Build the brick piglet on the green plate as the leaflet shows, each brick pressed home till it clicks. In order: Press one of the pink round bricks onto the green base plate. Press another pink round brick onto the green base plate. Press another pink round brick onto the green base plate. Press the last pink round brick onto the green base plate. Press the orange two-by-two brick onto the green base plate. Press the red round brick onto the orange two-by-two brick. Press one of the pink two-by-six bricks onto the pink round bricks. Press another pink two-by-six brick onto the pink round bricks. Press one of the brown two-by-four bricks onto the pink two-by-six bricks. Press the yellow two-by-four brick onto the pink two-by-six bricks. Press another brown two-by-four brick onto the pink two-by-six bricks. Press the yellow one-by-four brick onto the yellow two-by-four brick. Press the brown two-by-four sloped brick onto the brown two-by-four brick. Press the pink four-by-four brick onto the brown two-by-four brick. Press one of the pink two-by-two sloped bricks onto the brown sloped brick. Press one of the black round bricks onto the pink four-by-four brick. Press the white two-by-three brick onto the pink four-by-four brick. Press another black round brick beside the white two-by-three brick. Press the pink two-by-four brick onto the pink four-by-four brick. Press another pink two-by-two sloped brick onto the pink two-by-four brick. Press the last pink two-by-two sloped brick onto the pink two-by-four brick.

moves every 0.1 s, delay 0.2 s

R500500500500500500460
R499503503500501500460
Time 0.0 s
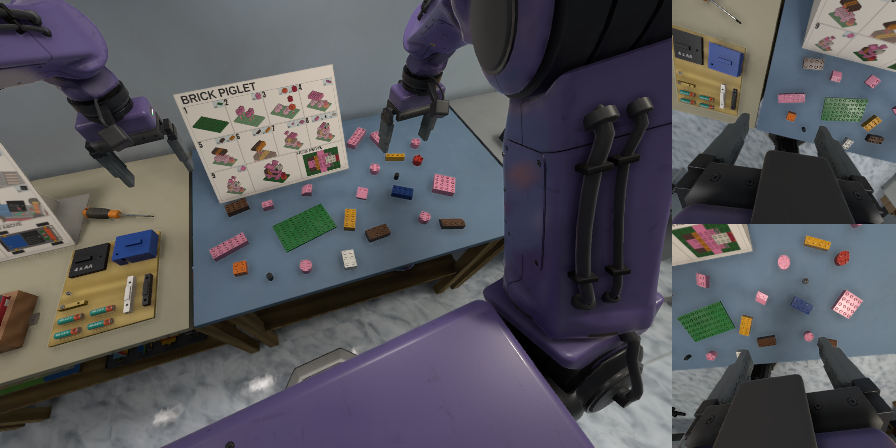C557 R539599371500600500592500539094e532509295 L418589337500600500592500539094e430511257

R498507509500504500477
R496516518500507500500
R495528527500511500500
R494540534500514500500
R493551540500516500500
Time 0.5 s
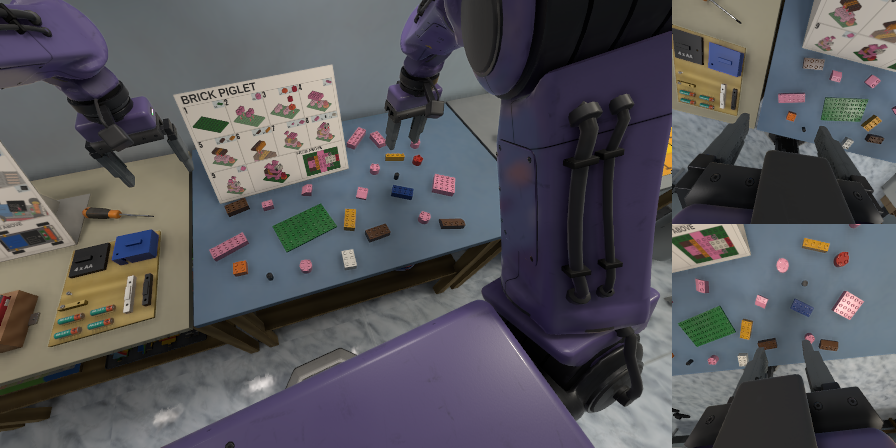C557 R538602375500600500594500533050e532511299 L418589337500600500592500539094e430512257

R492558543501517500500
R492563544501518500500
R492565544501518500500
R492567544501518500500
R493564540501517500500e502566537
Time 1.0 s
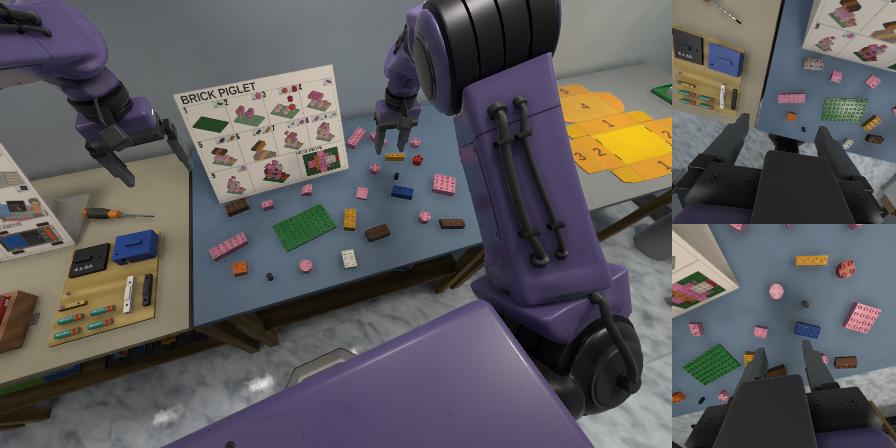C557 R535623390500600499599500513050e530528316 L418589337500600500592500539094e430511257

R493558535501515501500e502564530
R495547527501511501500e505553522
R496535519501508500500
R498523511
hold
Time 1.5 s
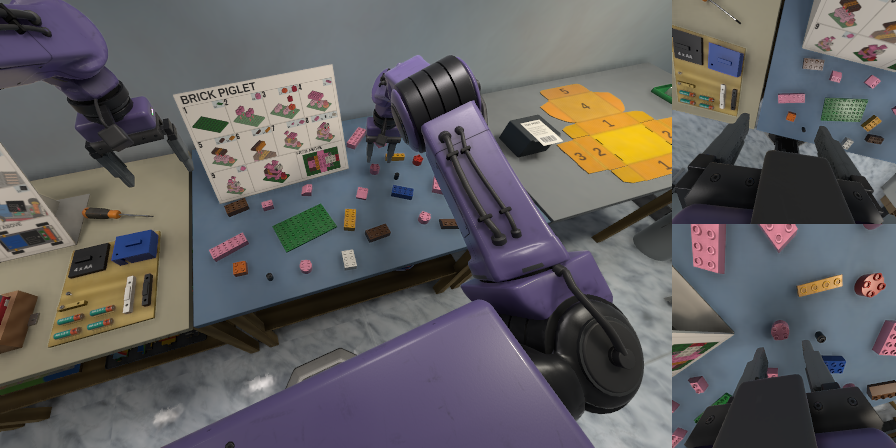C557 R533643402500600499600500494050e532550328 L418589337500600500592500539094e430511256

hold
hold
hold
R500502500
R499511501
R498521501500500501500
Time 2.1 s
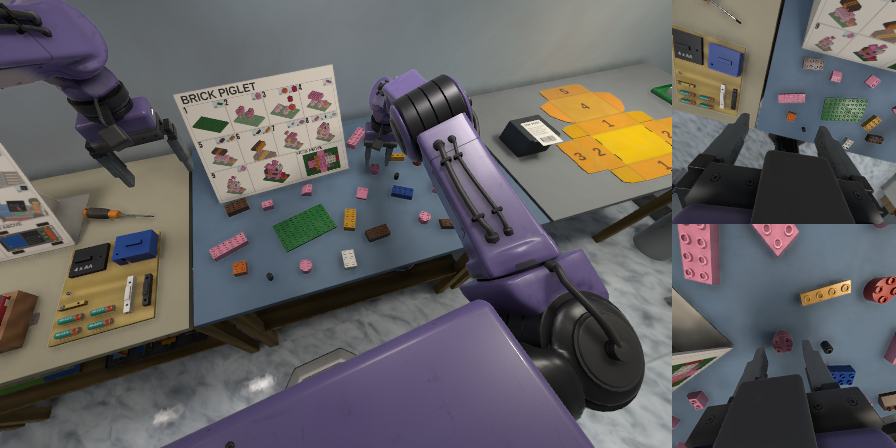C557 R532647404500600500600499492050e532554329 L418589337500600500592500539094e430511257

R499525501
R499522501
R500513501
R500506500
R500502499
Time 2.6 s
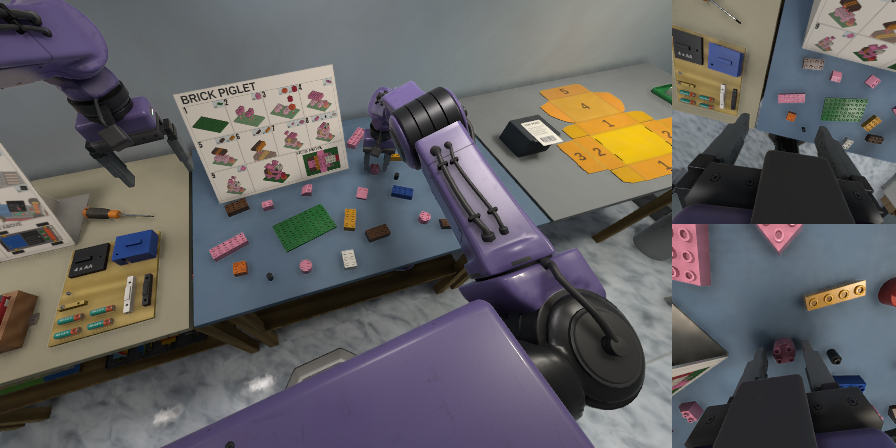C557 R532654404500600500600500492050e533559330 L418589337500600500592500539094e430511257

hold
hold
hold
R500500500500500500460
R500500500500500500460
R500500500500500500460
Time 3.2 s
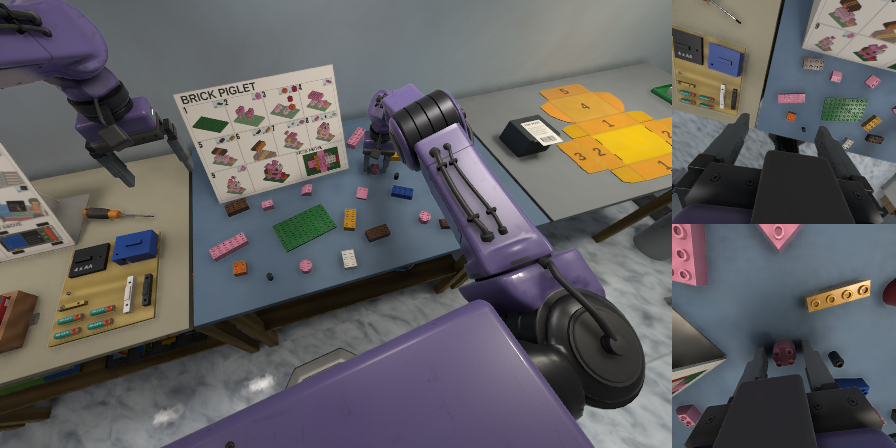C557 R532654404500600500600500492042e533560330 L418589337500600500592500539094e430511257

R500500500500500500490
R500498500500500500490
R500491500500500500490
R499481499
R492469492500497500500
R483463483500493499500
R468466469500487499500
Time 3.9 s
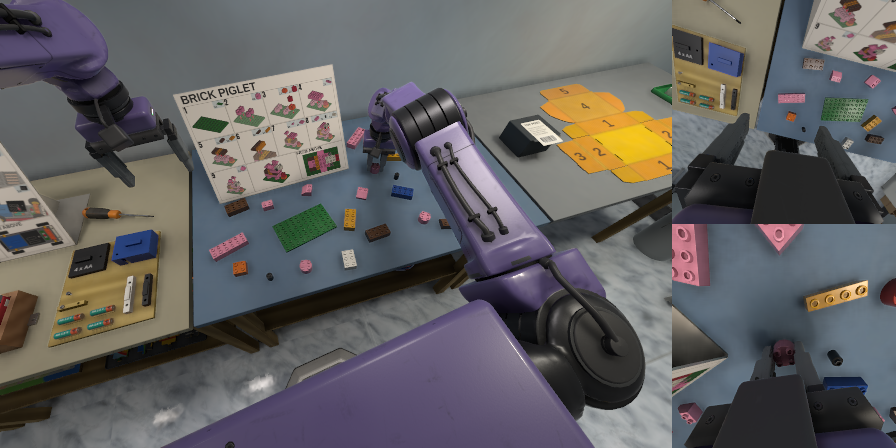C557 R532652404500600500600500492030e533556329 L418589337500600500592500539094e430512257

R455474456500483499500e465455469
R446483447500480500500e461459464
R443490443500478500500e465463463
R442496441499477500500e476466467
R441500441499477500500e487469472
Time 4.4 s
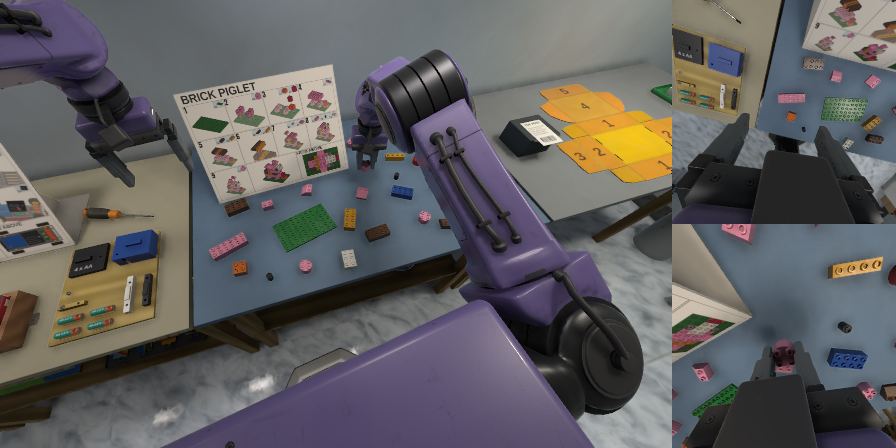C557 R518641391500600501599500510030e521540319 L418589337500600500592500539094e430512257

R441504441499477500500e496473479
R441507442499477500500e501479485
R446510448500479500500e502487492
R454514456500482501500e499495495
R467517469500487501500e496502498
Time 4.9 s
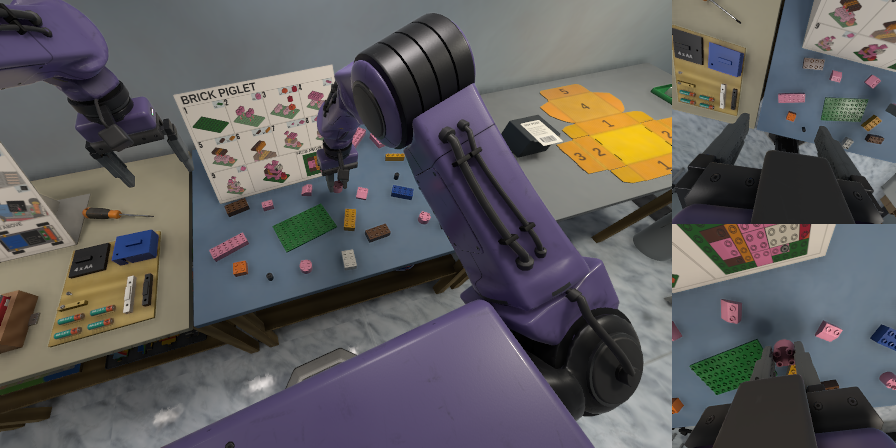C557 R497642370501600500592499539030e518530310 L418589337500600500592500539094e430512257

R479518481
R490514490
hold
hold
R500501499
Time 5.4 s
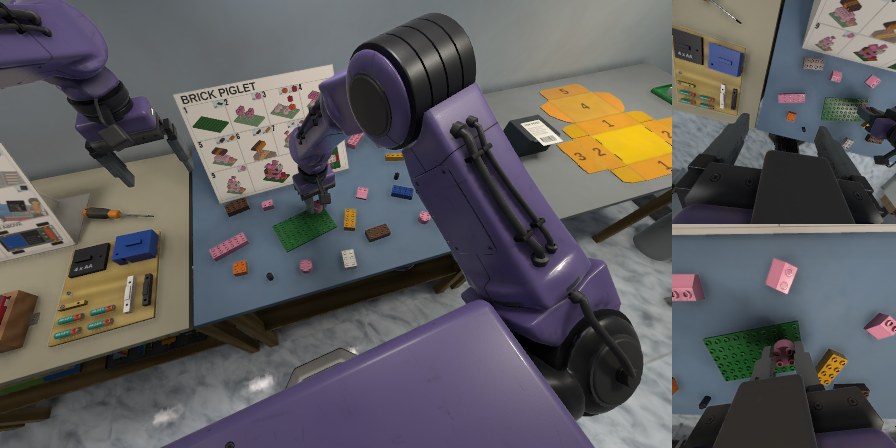C557 R486647360500600500586500551030e516532310 L418589337500600500592500539094e430511257

hold
hold
R501506499
R501511499e501506506
R501513499e503508508
R500512500e504507508
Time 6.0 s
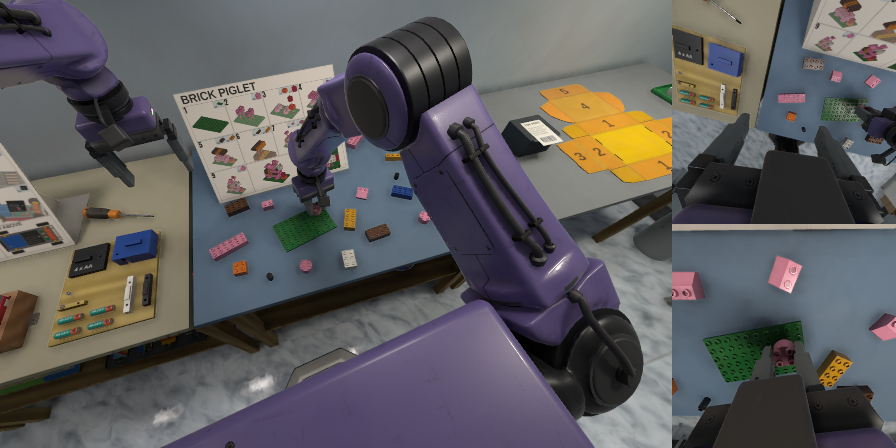C557 R486649359500600500586500551030e516532311 L418589337500600500592500539094e430511257

R500513500e502508507
R500514499
R500513499
R500513499
hold
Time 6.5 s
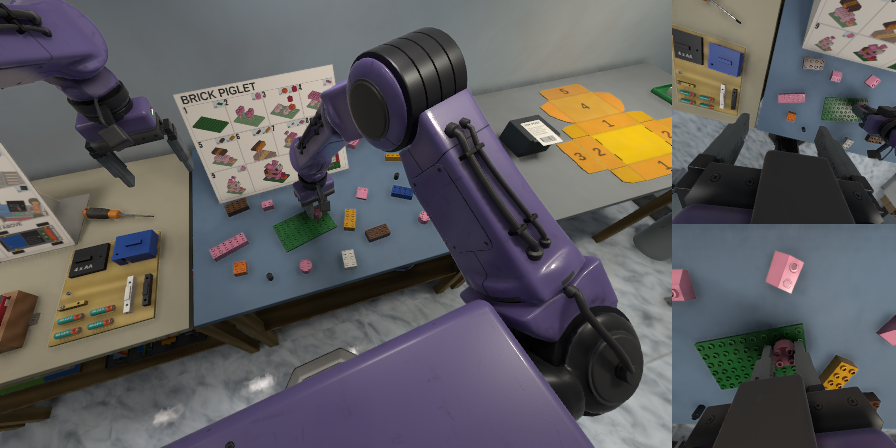C557 R486653359500600501586500551030e517535313 L418589337500600500592500539094e429512257

hold
R500507499
R500503499
R500502499
R500501499
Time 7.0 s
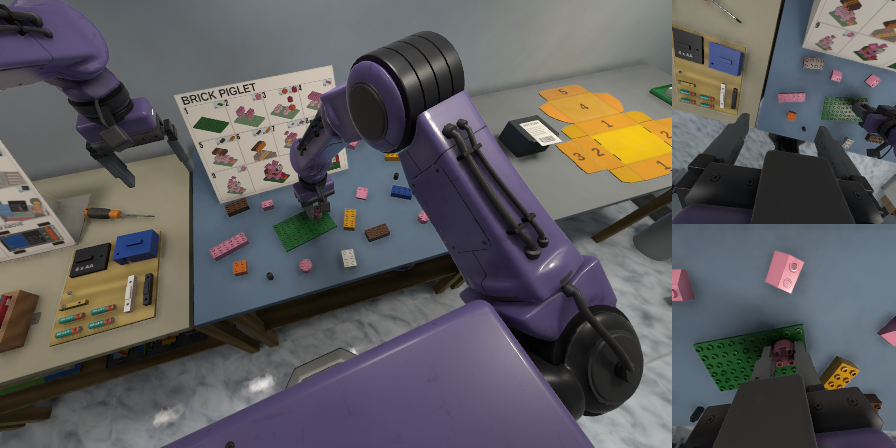C557 R486653360500600501586500551030e517535314 L418589337500600500592500539094e429512258

hold
hold
hold
R500501499499500500520
hold
R500501500
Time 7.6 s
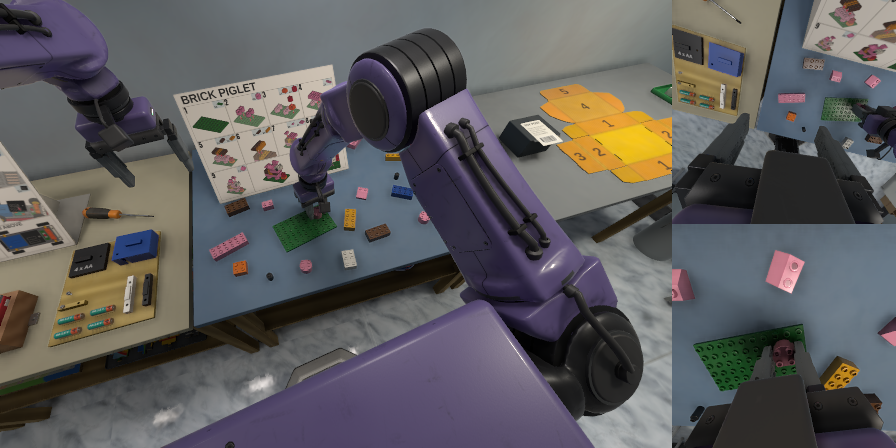C557 R486653359500600501586500551030e517535313 L418589337500600500592500539094e430512257

hold
R500495500
R501487500
R508478500500498500500
R522473499500494500500
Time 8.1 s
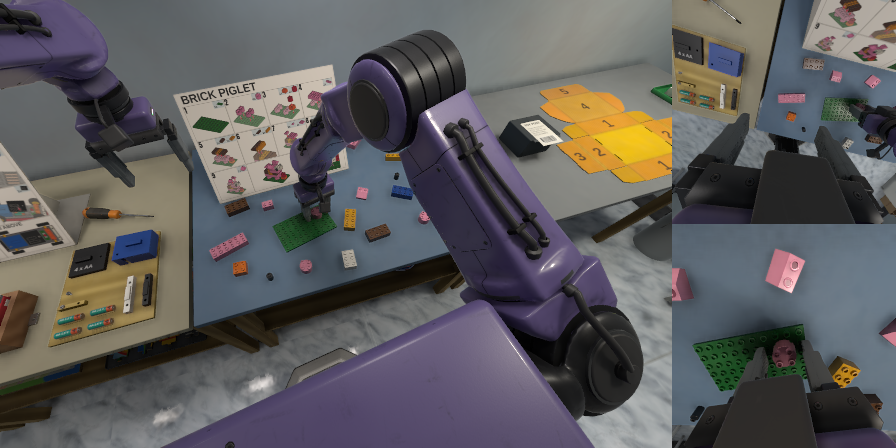C557 R486653359500600500586500551050e517534313 L418589337500600500592500539094e430511257

R540473498500490499500
R558478497500486500500
R570485497500483500500
R577491496500481500500
R580495496500481499500
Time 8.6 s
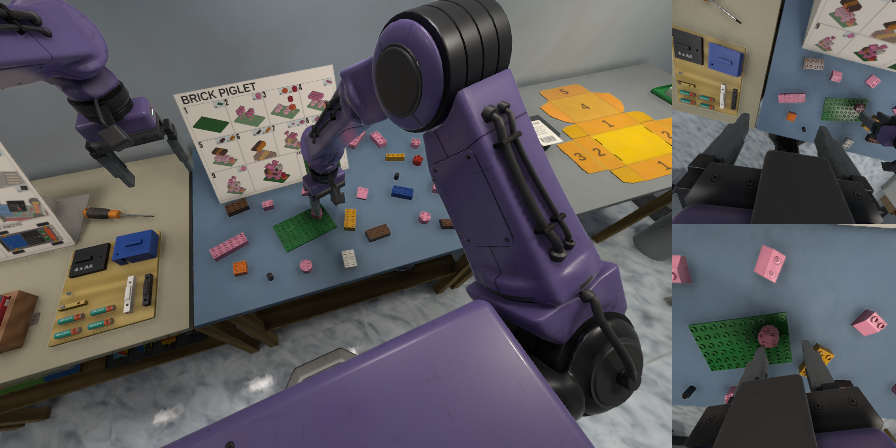C557 R501643359500600500579500561050e528524312 L418589337500600500592500539094e430512257

R580498495500481499500
R580500496500481499500
R580502496500481500500
R580504496500480500500
R580507496500480500500
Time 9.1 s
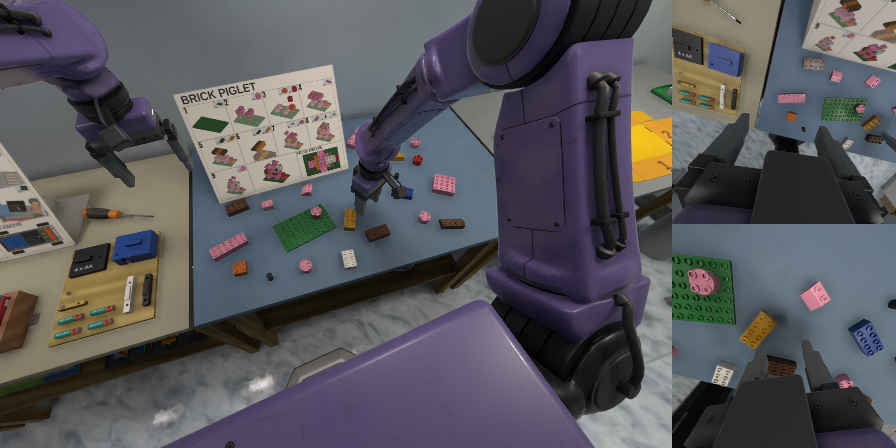C557 R527642358500600501563500577050e549518313 L418589337500600500592500539094e430512257

R576509495500481499500
R568511496500484499500
R554512496500487499500
R539512498500491499500
R525511499
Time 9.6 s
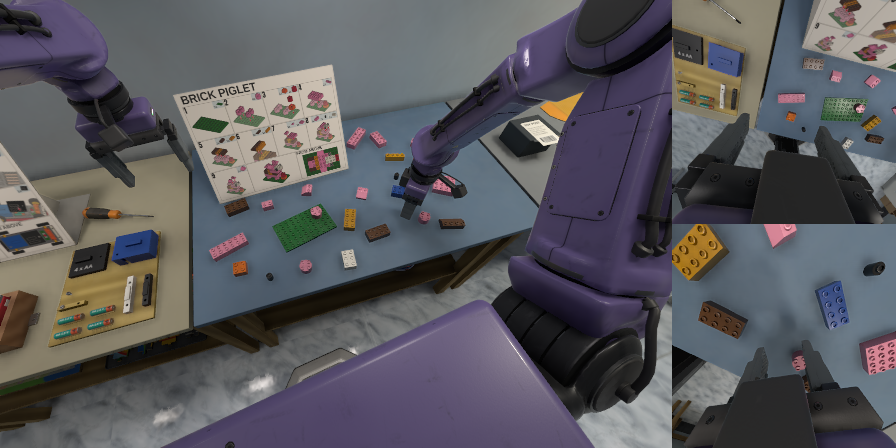C557 R555645356499600500543500590050e569519313 L418589337500600500592500539094e429512257

R513507500500497499500
hold
hold
hold
R500509500500498500500
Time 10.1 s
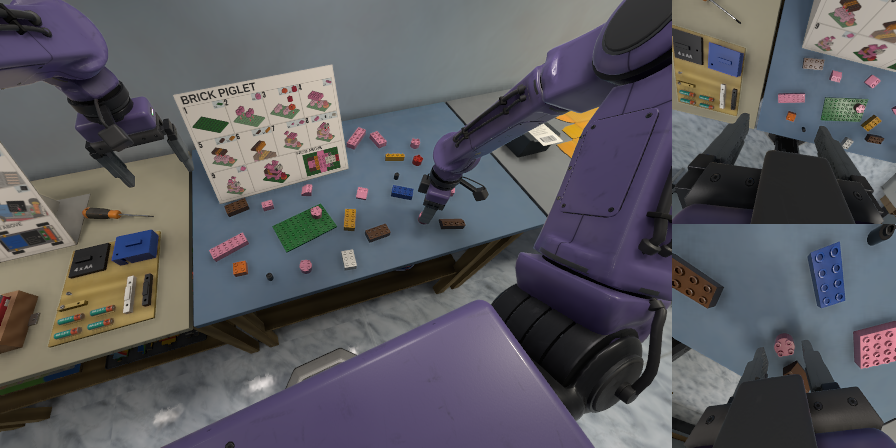C557 R564648356500600500537500593050e573521313 L418589337500600500592500539094e430511257

R501517500500497500500
R501521500
R501519500500498500500
R500512500
R500506499500499500500
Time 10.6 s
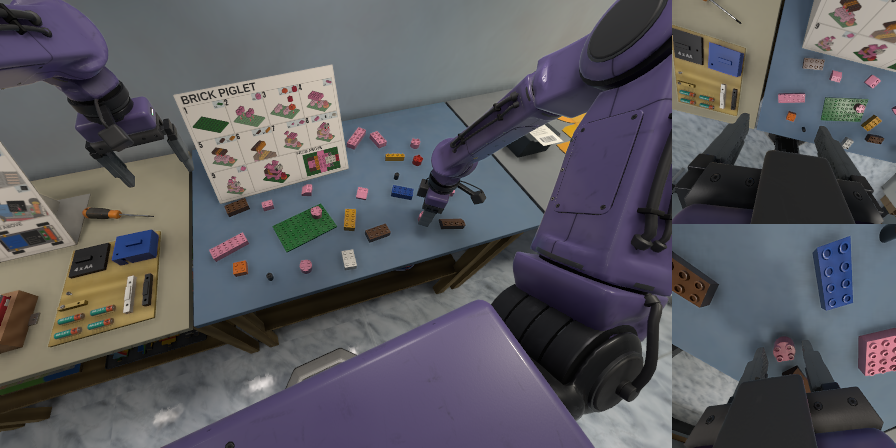C557 R564653356500600500534500594050e573525316 L418589337500600500592500539094e430511257

hold
hold
hold
R500500500500500500460
R500500500500500500460
R500500500500500500460
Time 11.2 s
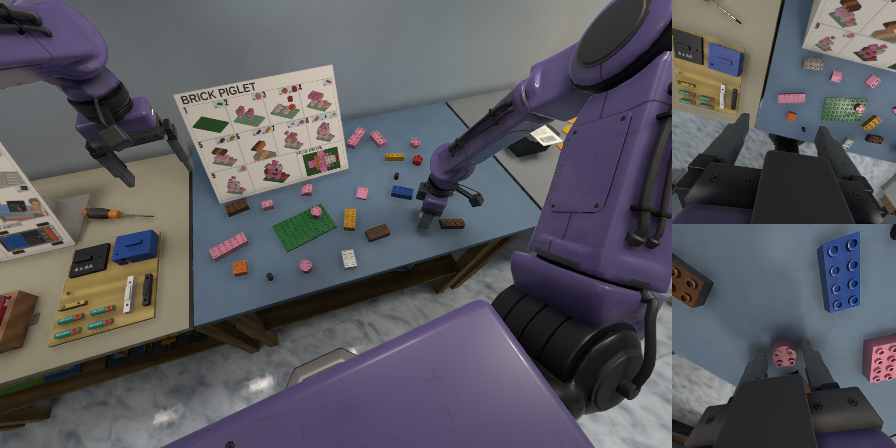C557 R564655356500600500533500594050e573526317 L418589337500600500592500539094e430512257

R500500500500500500490
R500495500500500500490
R500487500500500500490
R494476500500502500500
R485466499500504500500
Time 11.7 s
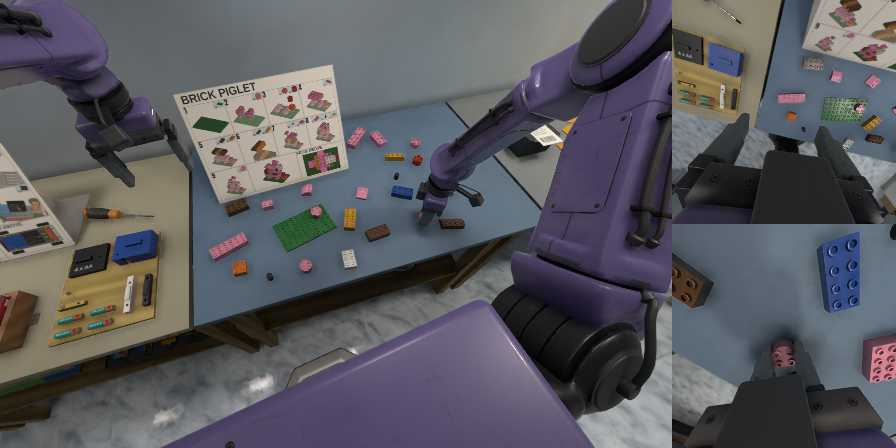C557 R564654356500600500533500594030e573525317 L418589337500600500592500539094e430512257

R469464498500508500500
R451470496500513500500
R436479496500517500500
R427487495499519500500
R423492495499521500500
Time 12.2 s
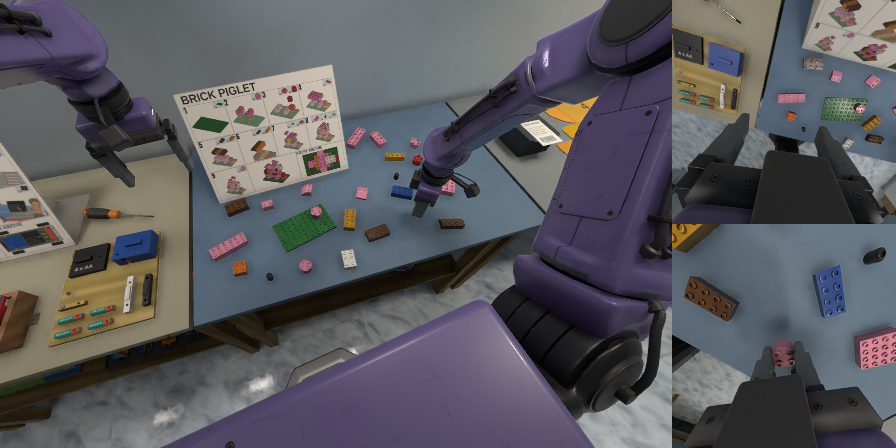C557 R550642355500600501546499589030e565517312 L418589337500600500592500539094e429512257

R421495495499521501500
R421498494500521501500
R420500494500521501500
R421503494500521501500
R420505494500521501500
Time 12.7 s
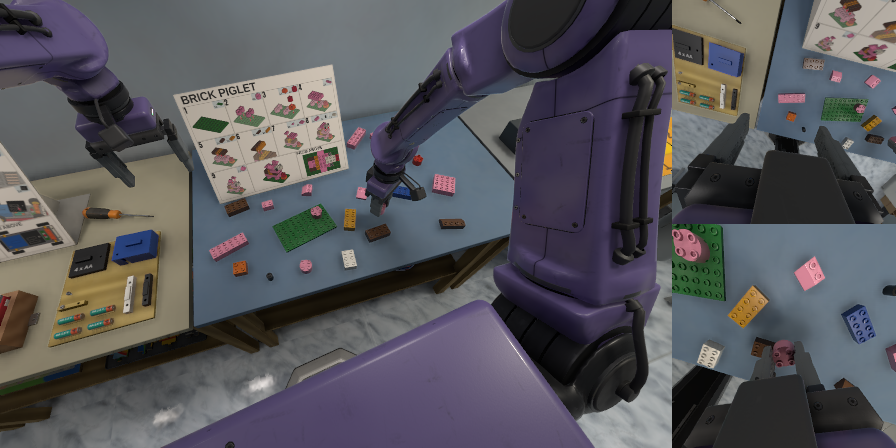C557 R524640354501600500566500575030e543516310 L418589337500600500592500539094e430512257

R425508494500520501500
R433510495500518501500
R447512496500514501500
R462513497500510501500
R476511498
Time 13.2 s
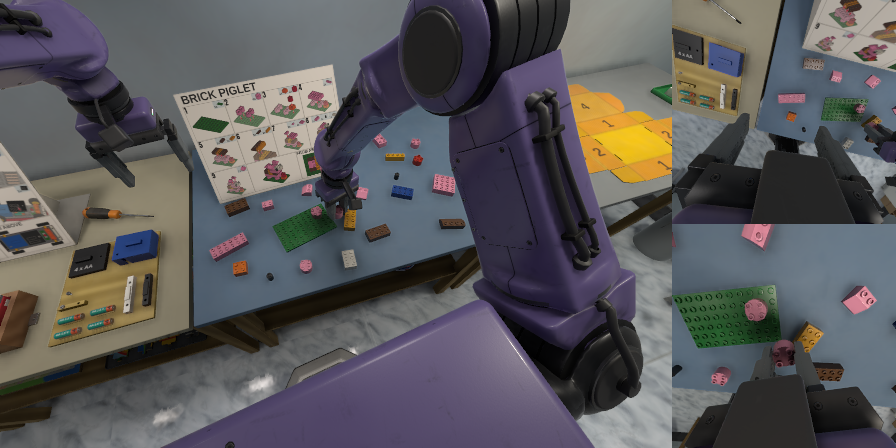C557 R497643352500600500583500556030e524522307 L418589337500600500592500539094e430511257

R488507499500503500500
hold
hold
hold
R500500500
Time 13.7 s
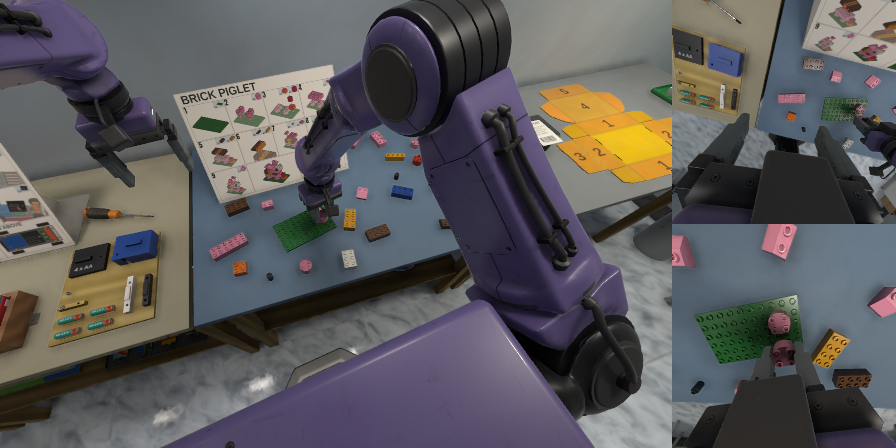C557 R491646351500600500586500552030e520525307 L418589337500600500592500539094e430512257

hold
R500503500
R500509501
R500514501
R499516503
R499515503
R499512502
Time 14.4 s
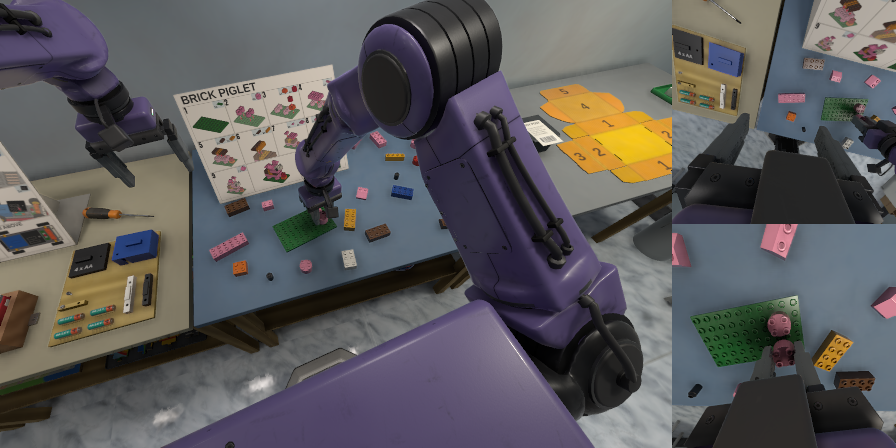C557 R491649352500600500586500552030e519528309 L418589337500600500592500539094e430512257

R500512501
R500513500
R500513500
R500513500
R500512500
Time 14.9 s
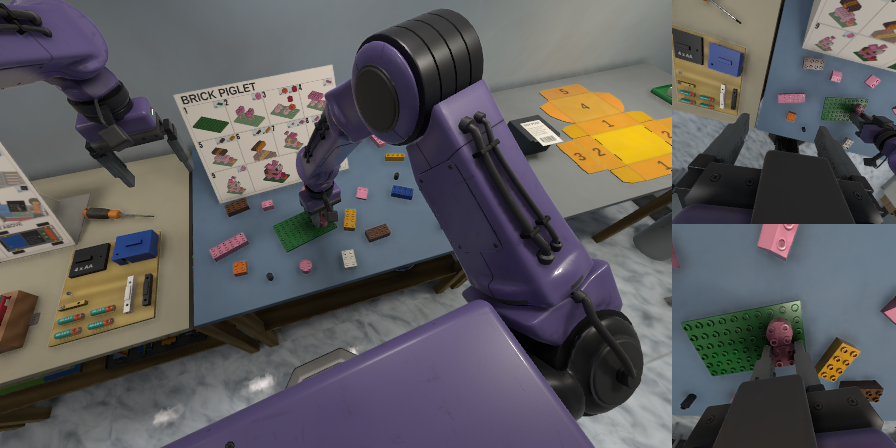C557 R490653353500600500586500552030e518531311 L418589337500600500592500539094e430512257

hold
R500509500
R500504500
R500502500
R500501500
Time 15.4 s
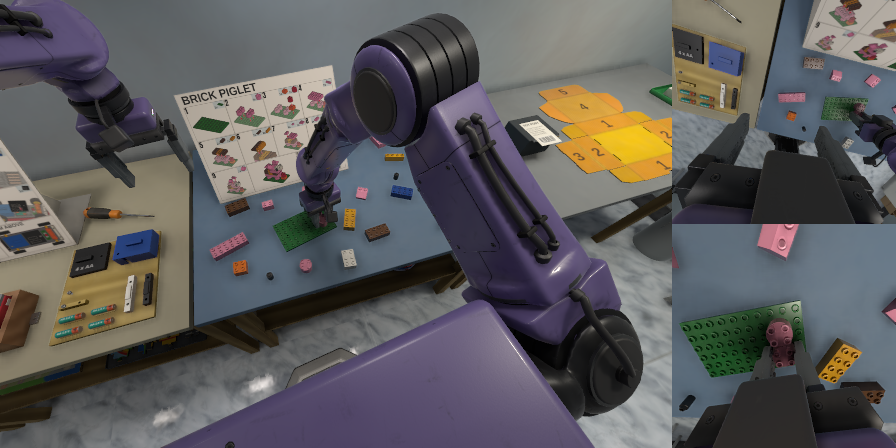C557 R490653353500600500586500552030e518531312 L418589337500600500592500539094e429512258

hold
hold
hold
R500501500500500500520
hold
hold
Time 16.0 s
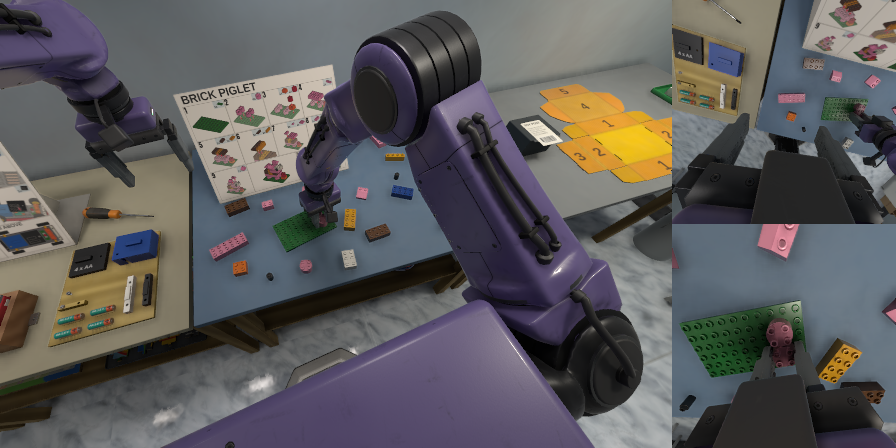C557 R490653352500600500586500552044e518531311 L418589337500600500592500539094e430512257

hold
R500498500
R500490499
R500481498500498500500
R497475490500491500500
R495474479500481500500
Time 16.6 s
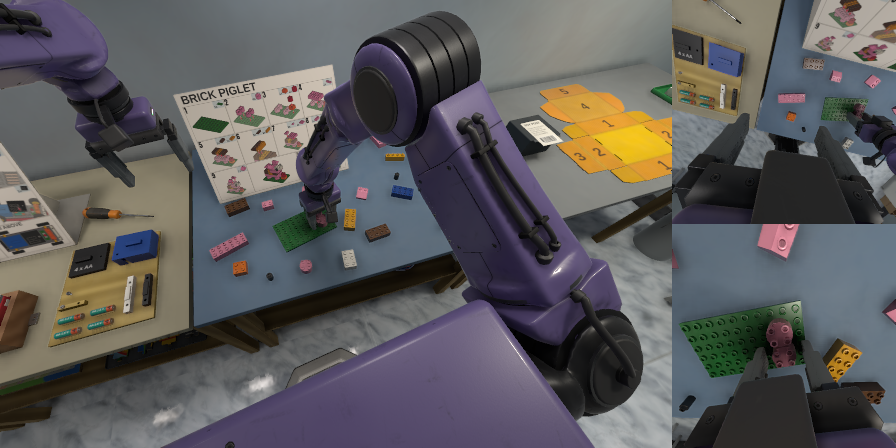C557 R490652352500600500586500552050e518529310 L418589337500600500592500539094e430512257

R491479467500470500500
R488485459500462500500
R487492453500457500500
R486497451500454500500
R486501450499453500500
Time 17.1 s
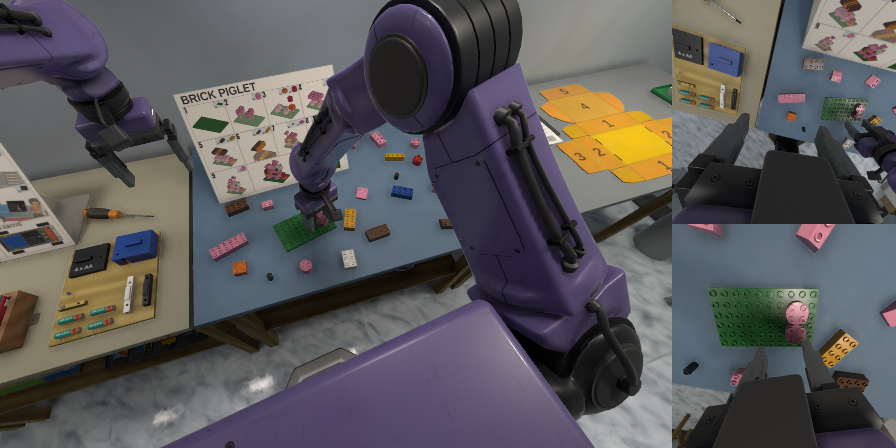C557 R488644343500600501567500575050e521521304 L418589337500600500592500539094e430512257

R486504451499454500500
R487506455499458500500
R489509461500464500500
R492510470500473500500
R495510479500481500500
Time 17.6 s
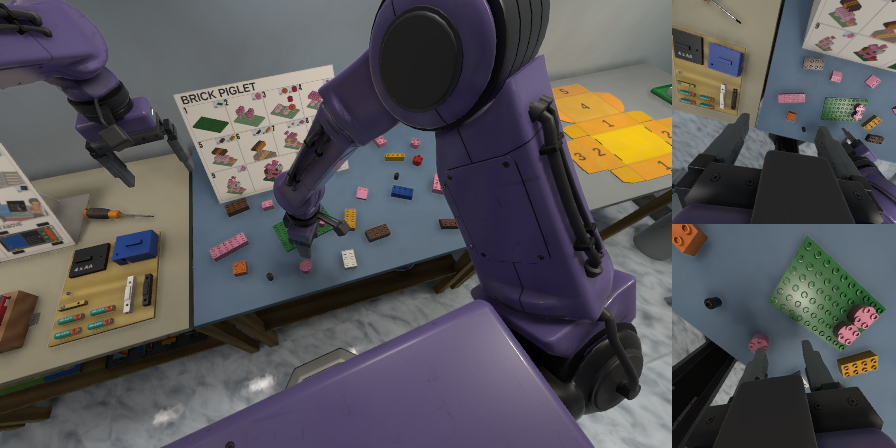C557 R483645325500600500514500599050e520519300 L418589337500600500592500539094e430512257

R497508487500489500500
hold
hold
hold
hold
